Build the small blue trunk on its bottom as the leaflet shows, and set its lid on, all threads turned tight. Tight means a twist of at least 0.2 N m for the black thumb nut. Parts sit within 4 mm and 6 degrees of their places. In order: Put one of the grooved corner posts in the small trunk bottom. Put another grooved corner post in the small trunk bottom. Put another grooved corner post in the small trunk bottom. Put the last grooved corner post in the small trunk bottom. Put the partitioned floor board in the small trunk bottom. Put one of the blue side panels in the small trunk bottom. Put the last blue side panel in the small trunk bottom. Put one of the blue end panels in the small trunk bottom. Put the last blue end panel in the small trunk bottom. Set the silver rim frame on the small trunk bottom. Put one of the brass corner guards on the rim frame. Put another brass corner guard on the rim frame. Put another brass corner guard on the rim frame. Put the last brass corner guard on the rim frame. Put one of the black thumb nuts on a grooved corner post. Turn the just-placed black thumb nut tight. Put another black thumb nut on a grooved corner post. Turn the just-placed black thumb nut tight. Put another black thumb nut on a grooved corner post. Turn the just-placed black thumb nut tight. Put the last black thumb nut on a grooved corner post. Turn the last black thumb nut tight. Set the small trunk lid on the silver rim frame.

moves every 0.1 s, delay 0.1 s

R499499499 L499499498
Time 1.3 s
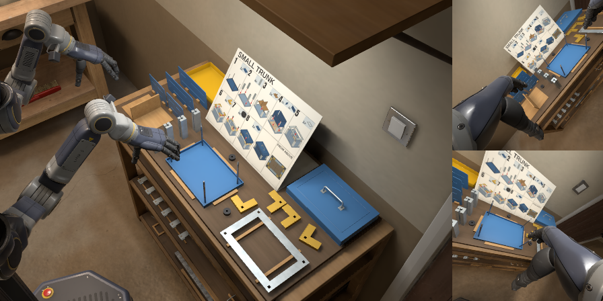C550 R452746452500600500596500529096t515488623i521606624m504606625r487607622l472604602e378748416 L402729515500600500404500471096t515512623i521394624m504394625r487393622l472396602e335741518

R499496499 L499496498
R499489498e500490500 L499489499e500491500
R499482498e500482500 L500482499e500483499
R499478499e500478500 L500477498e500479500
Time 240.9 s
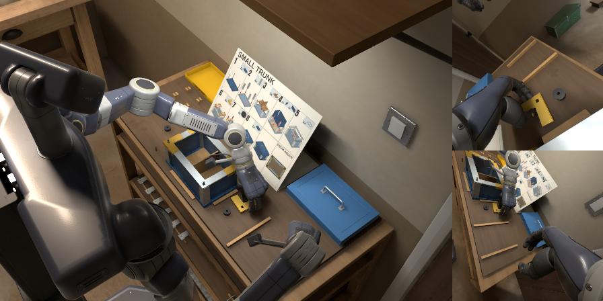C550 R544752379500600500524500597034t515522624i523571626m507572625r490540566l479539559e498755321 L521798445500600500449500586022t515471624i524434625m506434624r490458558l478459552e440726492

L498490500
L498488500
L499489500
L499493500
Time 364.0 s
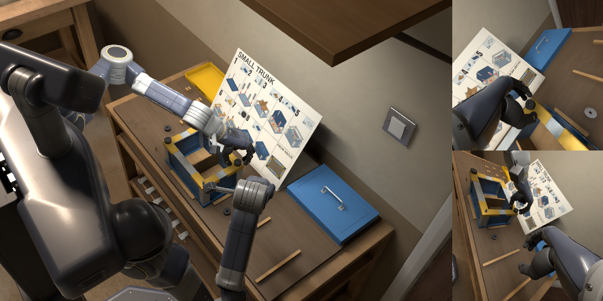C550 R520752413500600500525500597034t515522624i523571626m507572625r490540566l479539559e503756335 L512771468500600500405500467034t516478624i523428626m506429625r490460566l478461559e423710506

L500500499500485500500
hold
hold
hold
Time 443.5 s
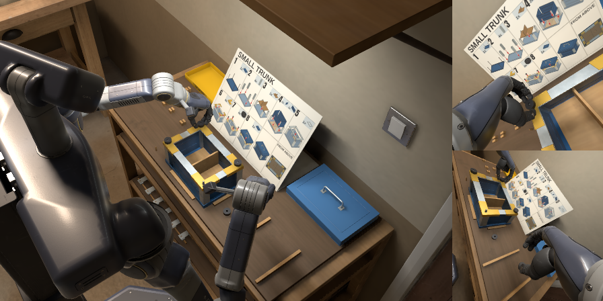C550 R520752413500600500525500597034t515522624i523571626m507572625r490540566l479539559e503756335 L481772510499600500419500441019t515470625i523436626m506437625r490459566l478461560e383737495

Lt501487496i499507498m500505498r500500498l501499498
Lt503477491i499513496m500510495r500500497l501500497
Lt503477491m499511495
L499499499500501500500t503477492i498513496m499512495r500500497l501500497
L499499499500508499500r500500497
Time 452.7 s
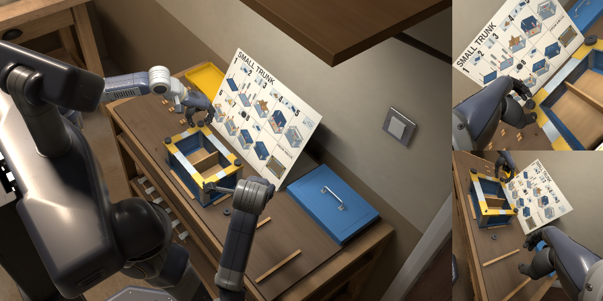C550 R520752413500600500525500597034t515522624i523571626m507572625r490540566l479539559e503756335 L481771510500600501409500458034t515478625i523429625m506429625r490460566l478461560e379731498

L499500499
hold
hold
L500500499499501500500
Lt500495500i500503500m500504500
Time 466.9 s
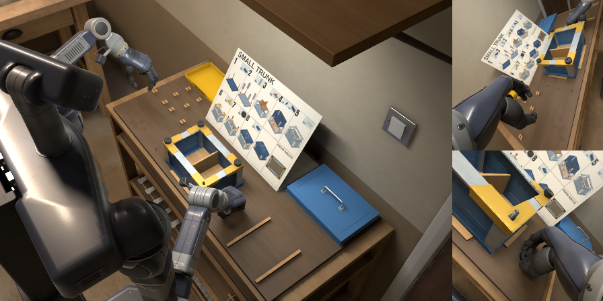C550 R504799439501600500563500577019t515527625i524561626m507560626r490540566l479539559e469769345 L432751534500600499400500508034t515478624i524428626m506429625r490460566l478461560e353719489

Ri499494499
Ri499494498r500500497l501500497
R500499499r500500497
R500495499r500500497l501501498
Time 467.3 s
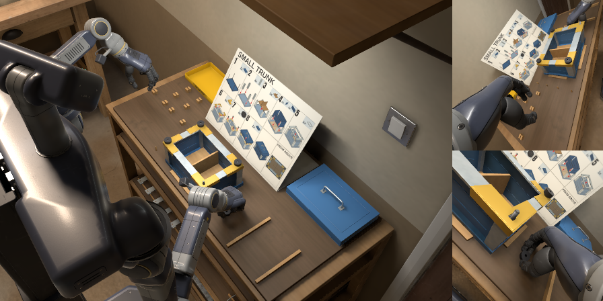C550 R504799439501600500563500578017t515528624i524561626m506561625r490540563l479539557e469769345 L432751534500600499400500508034t515478624i524428626m506429625r490460566l478461560e353719489

R500490498l500500498
R500486498m500497498r500500497l500500498
R500485499l500500498
R500490499i499493498r500501497l500501498
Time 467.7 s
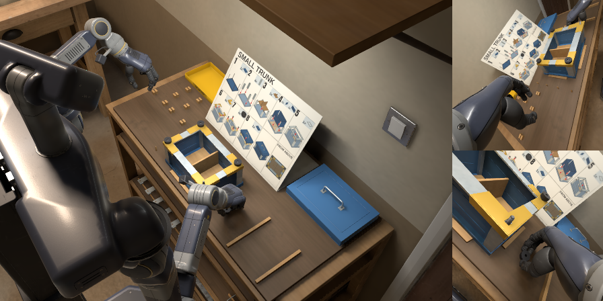C550 R504794439501600500563500577017t515528624i524561626m506560625r490540560l479540554e474769346 L432751534500600499400500508034t515478624i524428626m506429625r490460566l478461560e353719489

R500496498m500497499l500501498
hold
hold
R498495499t501510498r500501499l500501499
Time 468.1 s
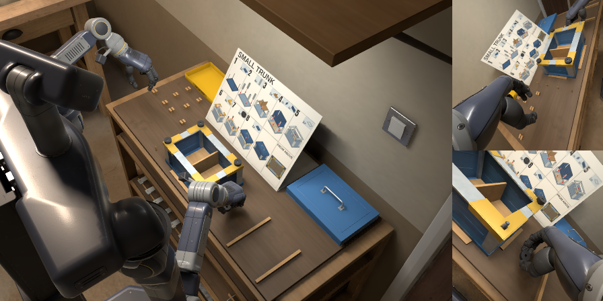C550 R504792439501600500563500577017t515528624i524561626m506560625r490541557l479541552e475769346 L432751534500600499400500508034t515478624i524428626m506429625r490460566l478461560e353719489

R497489500
R496480501501499500500e524495505
R494471502r499501499
R491462504
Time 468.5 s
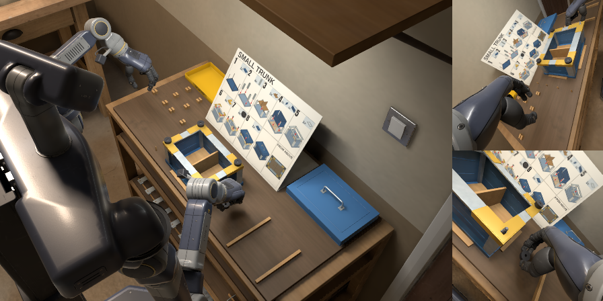C550 R502786440501600500563499578017t514528625i524561626m506561625r490542557l478542551e484767348 L432751534500600499400500508034t515478624i524428626m506429625r490460566l478461560e353720489

R488458506500499501500r499501499
R482464509
R477473511501498501500t502512497i498492498m500496499
R475483512
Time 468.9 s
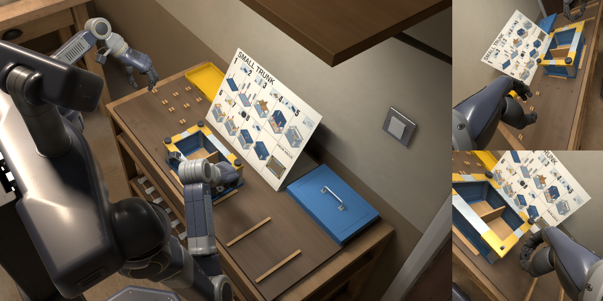C550 R496770444500600501562499579017t514528625i524561626m506561625r490543556l478542551e497761360 L432751534500600499400500508034t515478624i524428626m506429625r490460566l478461560e353720489

R476492512501498501500i498492497
R482497508t502513497m500496498
R490499504501499500500
R496500501t502511497m500497498
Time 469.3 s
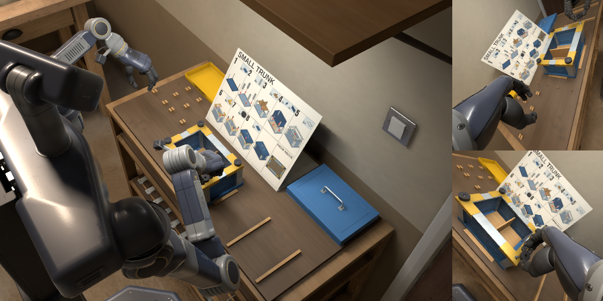C550 R487766449499600502560499580017t514529625i524561626m506560625r490543556l478542551e498759366 L432751534500600499400500508034t515478624i524428626m506429625r490460566l478461560e353720489

Rt502509498i499493498m500498499
hold
hold
R500500499500500501500
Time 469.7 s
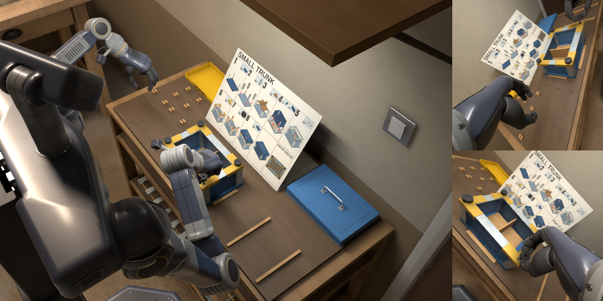C550 R486766449499600502559499580017t515528625i524561626m507561625r490543556l478542551e498759367 L432751534500600499400500508034t515478624i524428626m506429625r490460566l478461560e353720489

R500502499500499502500e503498499
R500503498499499502500
R500503498
R500503499
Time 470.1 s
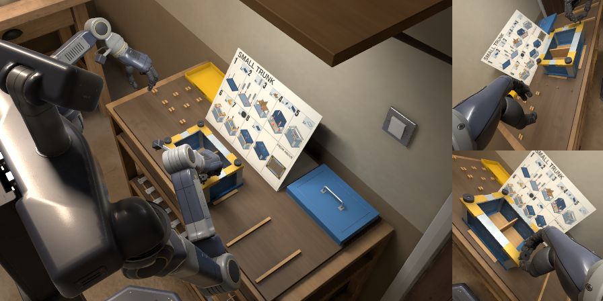C550 R486767449497600501559501581017t515528625i524561626m507561625r490543556l478542551e498759366 L432751534500600499400500508034t515478624i524428626m506429625r490460566l478461560e353720489

R500503499
R500503498
R499504498
R499504498
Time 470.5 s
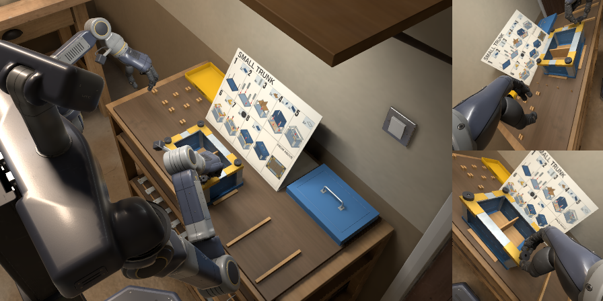C550 R486769449497600501559501581017t515528625i524561626m507561625r490543556l478542551e497760365 L432751534500600499400500508034t515478624i524428626m506429625r490460566l478461560e353720489

R500503499
R500503499
R500503499
R500502498
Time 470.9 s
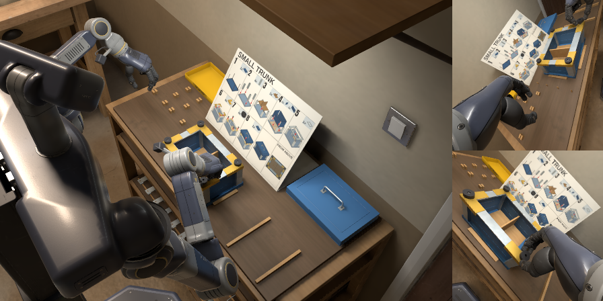C550 R486771449497600501559501581017t514528625i524561626m507561625r490543556l478542551e496761364 L432751534500600499400500508034t515478624i524428626m506429625r490460566l478461560e353720489

hold
Rt502511497
Rt502512497i499492498
Rt502513496i499492497m500497499
R500501499t501506499i499496499m500498500
Rt500499500i499500500m500499500
Rt500498500i499502500m500502500
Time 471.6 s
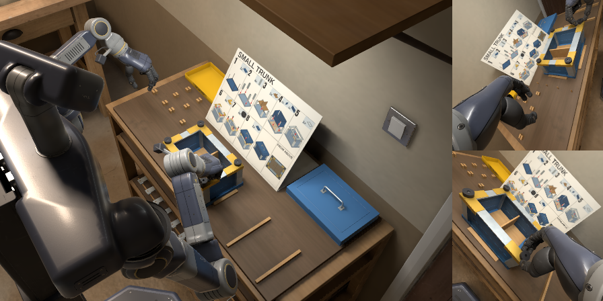C550 R486771449497600502559501581018t515528625i524561626m507560625r490543556l478542551e496761364 L432751534500600499400500508034t515478624i524428626m506429625r490460566l478461560e353720489

Rt500497500i500503500m500503500
Rt500497500i500504500m500505500
Rt500493500i500510500m500509500r500499502l500499501
Rt501486500i500516499m500516500r501497503l500500503
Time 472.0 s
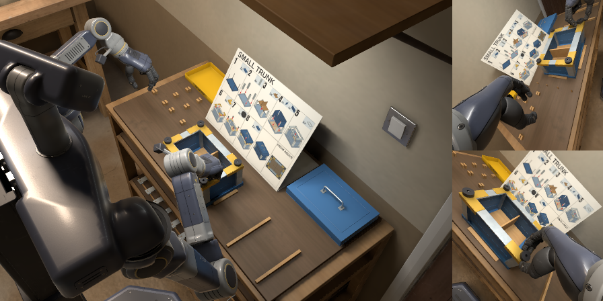C550 R486772449497600501559501581027t514524625i524566626m507566625r490542556l478542551e496761363 L432751534500600499400500508034t515478624i524428626m506429625r490460566l478461560e353720489

Rt501489500i500515499m500514500r500498506l500499503
Rr500499504l501498506
Ri500503500m500504500r500500503
Rr500500502l500500503
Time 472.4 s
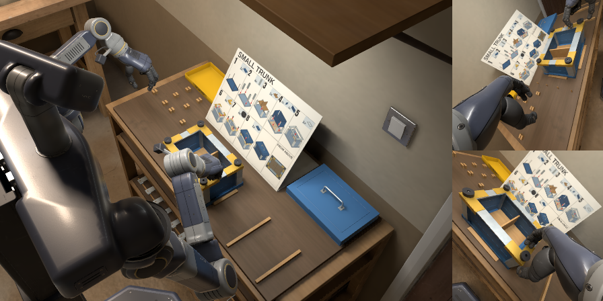C550 R486772449497600501559501581052t515513625i524581625m507579625r490540561l478540556e496761363 L432751534500600499400500508034t515478624i524428626m506429625r490460566l478461560e353720489

Rr500500502l500500502
R500499505500499499500r500500502
R502497517499498497500t500501500r500500502
R503497522499497497500r500500502l501500501
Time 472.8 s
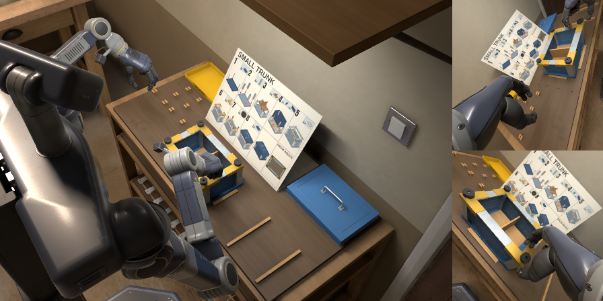C550 R487771453499600500558500582053t515513625i524580625m507580625r490540564l478539559e498759367 L432751534500600499400500508034t515478624i524428626m506429625r490460566l478461560e353720489

R502498517500497498500r500500502
R505498511501497499500
R509499508501497500500t499506500
R513499505500497500500t497507499
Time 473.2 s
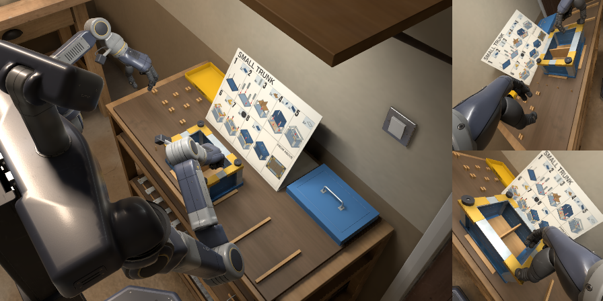C550 R488771459500600500553500585056t518509625i524580625m507580625r490540566l479539560e501756372 L432751534500600499400500508034t515478624i524428626m506429625r490460566l478461560e353720489

R514499499500497500500t496507499
R514500494500497500500t493505499
R510501488500496500500t492501500
R504501485500496500500t493498500
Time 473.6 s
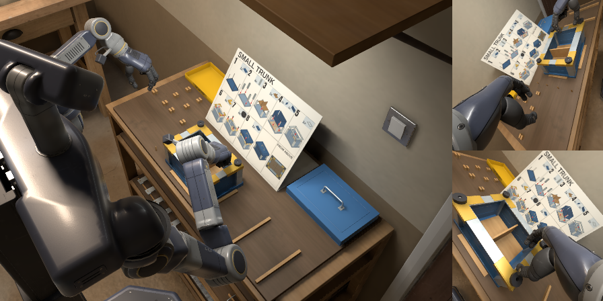C550 R493771459500600500550500586047t516518624i524580625m507580625r490540566l479539560e502756370 L432751535500600499400500508034t515478624i524428626m506429625r490460566l478461560e353720489

R498500485501496500500t496496500
R493499488500496500500t499494500e499503490
R490499492500497500500t501496500e500501496
R488500496500497500500t503496501
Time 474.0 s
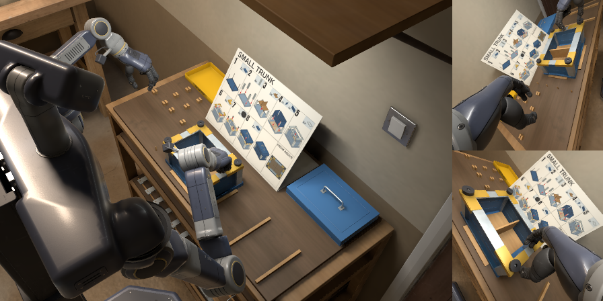C550 R492771453500600500545500590051t510514624i524580625m507580625r490540566l479539560e501758364 L432751534500600499400500508034t515478624i524428626m506429625r490460566l478461560e353720488

R486500500500497500500t505498501
R486499504500497500500t506499501
R488499508500497500500t508501501
R493500511500497500500t508504501
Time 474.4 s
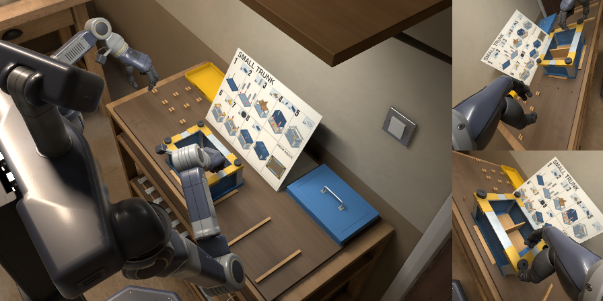C550 R486771455500600500540500592058t512507624i524580625m507580625r490540566l479539560e501757367 L432751534500600499400500508034t515478624i524428626m506429625r490460566l478461560e353720489

R500499513501497500500t506507500
R505499511501497500500t503507500
R510499507501497500500t500506499
R512500503500496500500t498504500
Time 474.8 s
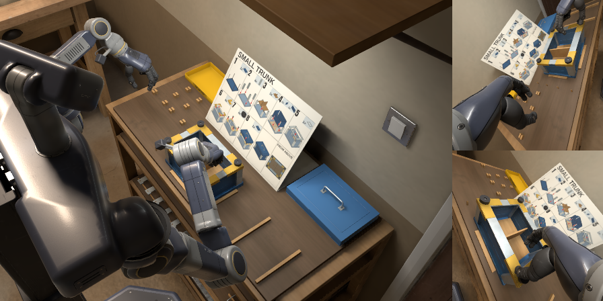C550 R487771460500600500535500594051t521514625i524580625m507580625r490540566l479539560e503756369 L432751535500600499400500508034t515478624i524428626m506429625r490460566l478461560e353720489

R512500498500497500500t496502500
R511500493500497500500t494500500
R508500488500496500500t493498500
R503500485500496500500t492495500
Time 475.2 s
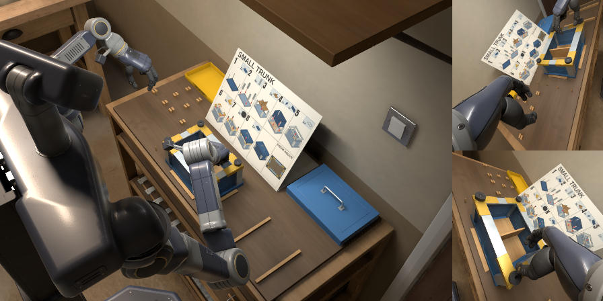C550 R492771459500600500531500595045t518521624i524580625m507580625r490540566l479539560e504756366 L432751535500600499400500507034t515478624i524428626m506429625r490460566l478461560e353720489

R497501484500496500500t494492500
R492501487500497500500t496490500
R488500491500497500500t500489500e499501495
R485500495500496500500t502493500
